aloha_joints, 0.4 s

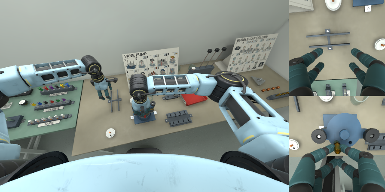R joints 75 16 -90 110 -105 93 -8, 343 14 954, 0 -3 -100, 21 -98 3, 6, tips 19 -10 129, 19 12 130, -19 5 130, -19 -4 130. L joints 92 53 -108 102 -92 74 -123, 472 237 941, 0 0 -100, -99 -12 0, 59, tips 18 38 131, 19 -37 131, -19 -38 131, -19 38 131. Torso joints 761. Base. Head 0 57. Camera 124 1 1447, 54 0 -84, 0 -100 0
[1.610, 0.925, -1.884, 1.785, -1.614, 1.289, -2.154, 0.53, 0.018, 0.038, 0.131, 0.019, -0.037, 0.131, -0.019, -0.038, 0.131, -0.019, 0.038, 0.131, 1.304, 0.283, -1.571, 1.921, -1.840, 1.617, -0.147, 0.05, 0.019, -0.010, 0.129, 0.019, 0.012, 0.130, -0.019, 0.005, 0.130, -0.019, -0.004, 0.130, 0.761, 0.000, 0.000, 0.000, -0.001, 0.995]

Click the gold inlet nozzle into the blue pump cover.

[1.609, 0.921, -1.884, 1.776, -1.611, 1.289, -2.160, 0.54, 0.018, 0.038, 0.131, 0.019, -0.038, 0.131, -0.019, -0.038, 0.131, -0.019, 0.038, 0.131, 1.278, 0.281, -1.603, 1.897, -1.875, 1.582, -0.161, 0.00, 0.018, 0.020, 0.109, 0.019, -0.032, 0.091, -0.019, -0.036, 0.091, -0.019, 0.038, 0.089, 0.760, 0.000, 0.000, 0.000, -0.003, 0.996]
